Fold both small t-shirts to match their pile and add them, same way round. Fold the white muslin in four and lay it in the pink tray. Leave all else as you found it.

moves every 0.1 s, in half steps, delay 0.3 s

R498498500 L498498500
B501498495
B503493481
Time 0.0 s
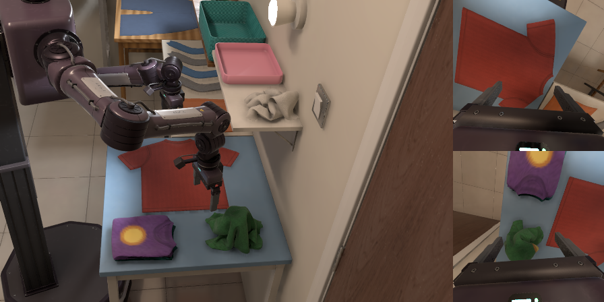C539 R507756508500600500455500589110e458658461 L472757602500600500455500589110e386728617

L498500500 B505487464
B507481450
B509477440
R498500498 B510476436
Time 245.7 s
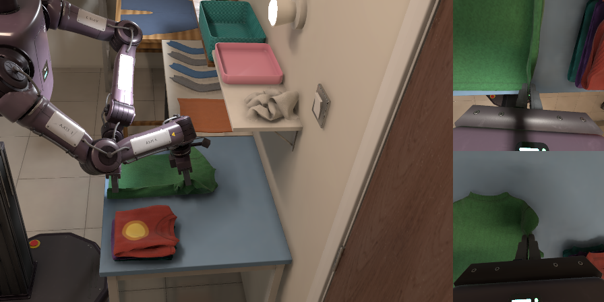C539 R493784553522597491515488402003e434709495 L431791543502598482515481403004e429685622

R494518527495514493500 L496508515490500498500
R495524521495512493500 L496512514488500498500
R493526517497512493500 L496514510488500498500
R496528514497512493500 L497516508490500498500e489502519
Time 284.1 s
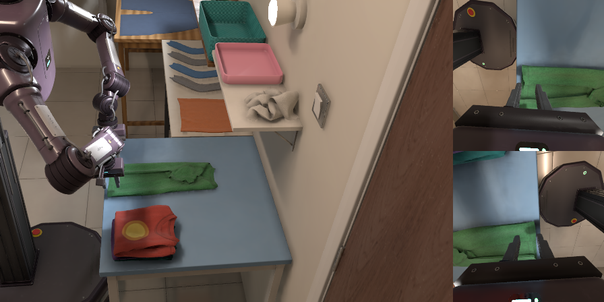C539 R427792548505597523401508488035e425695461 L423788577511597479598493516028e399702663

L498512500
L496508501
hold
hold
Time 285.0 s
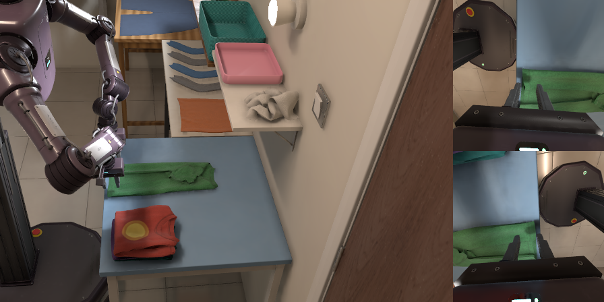C539 R427792548505597523401508488035e424695461 L423792577511597479598493516032e398703663

R498518500 L498518500
R498518500 L498518500
R498518500 L498518500
R498518500 L498518500
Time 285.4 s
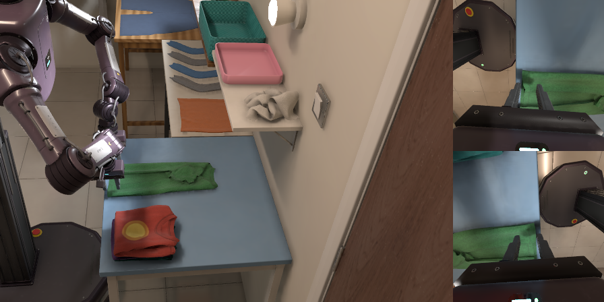C539 R427795548505597523401508488035e424697462 L423795577510597479598493516032e397704662

R498514500500500500497 L498514500
R498508500500500500496 L498508502
R498504500500500500508 L498502500
hold
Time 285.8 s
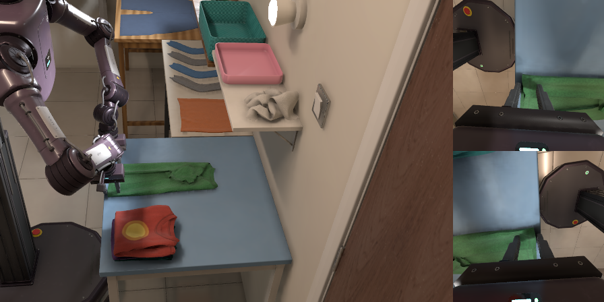C539 R427799548505597523401508488035e424698463 L423799577511597479598493516032e397706661

R498502500500500500503
hold
hold
hold
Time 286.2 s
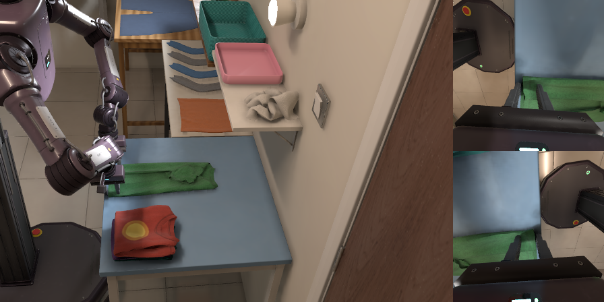C539 R427800548505597523401508487034e424698463 L423799577511597479598493516033e397706661

R500502500500500502494 L500502500500500500495
L502502500
R504500501500500500500 L504500501500500500494
R506500501 L506500501500500500494
R506502501500500500494 L506500501
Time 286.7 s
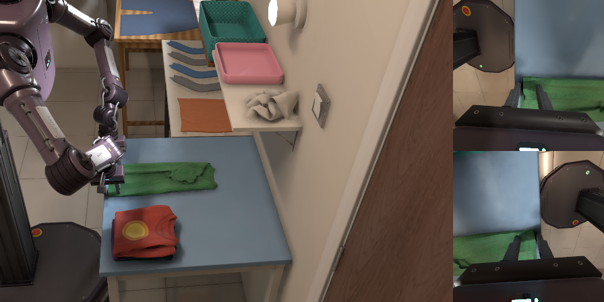C539 R427800548505597524401508487034e424698463 L423800577511597479598492516028e397706661

R504502501 L504500503500500500494
R504500501500500500494 L504500503
R506500501 L504502503500500500494
R506502501500500500494 L506500501
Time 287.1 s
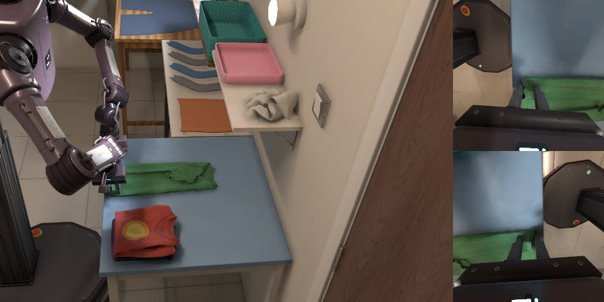C539 R428799549505597524401508487024e424698463 L424799577511597479598492516017e397706661

R506502501 L508500503500500500497
R504500501498500500496 L508502503
R504500499 L504502503500500500497
R504502501500500500497
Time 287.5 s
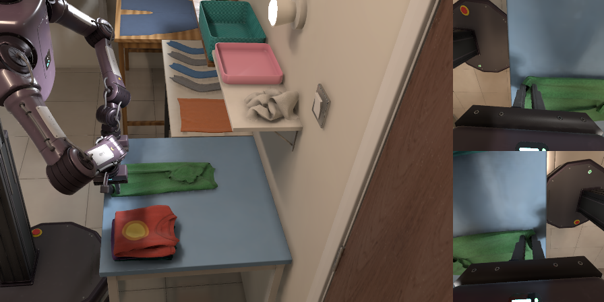C539 R430799549505597524401508487012e424698463 L426799577511597479598492516007e398705661

L500502502
hold
L500502502500500500497
R500502498500502500497
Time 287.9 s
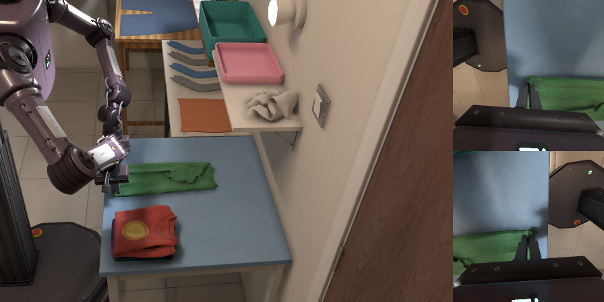C539 R430799549505597524401508487004e425698464 L426799577511597479598493516004e398705661

L498502502
L498502502502500500504
R498502500500500500504
R500498500 L498498502
